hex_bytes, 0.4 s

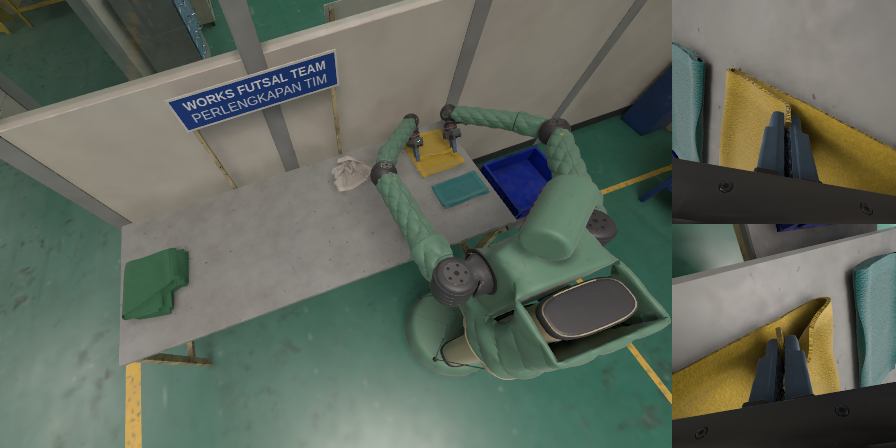R 550 1332 1137, 22 75 -63, 25 -66 -71, 4. L 341 1331 1089, 21 75 -63, -25 66 71, 3. Base. Camera 2160, -8 88 46, 100 9 0

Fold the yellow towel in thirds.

7FE7EB7FC7DA805808FFF8048207FF81F7F6808FFF800800800
